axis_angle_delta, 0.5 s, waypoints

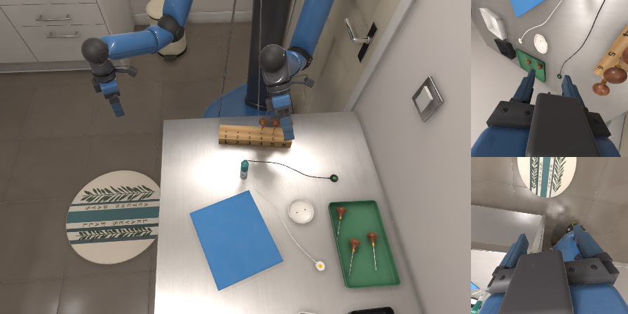R 586 -347 886, 5 -1 -100, -71 -71 -3, 94. L 537 261 978, 45 48 -75, -79 -18 -59, 56. Base. Camera 1092 290 1757, -46 -16 -87, -37 93 2

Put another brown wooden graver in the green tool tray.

right position: 0.0 0.0 0.0
left position: -7.3 -10.9 -1.8; rotation: 0.52 0.35 -0.78 31.5
base: 0.0 0.0 0.0
